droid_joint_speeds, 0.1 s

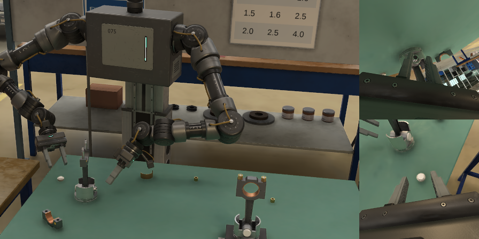R joints 44 56 -105 122 18 -30 -130, 417 -173 59, 57 57 -59, 71 -71 0, 49. L joints 38 35 -75 115 -22 -54 27, 482 71 62, 56 -42 -71, 83 25 50, 26. Torso joints 794. Camera 1977 726 969, -89 -24 -38, -28 96 4

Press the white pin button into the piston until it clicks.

[-0.08, -0.26, 0.04, -0.35, 0.02, 0.08, 0.04, 0.56, 0.00, 0.00, 0.00, 0.00, 0.01, 0.00, 0.00, 0.76, 0.001]
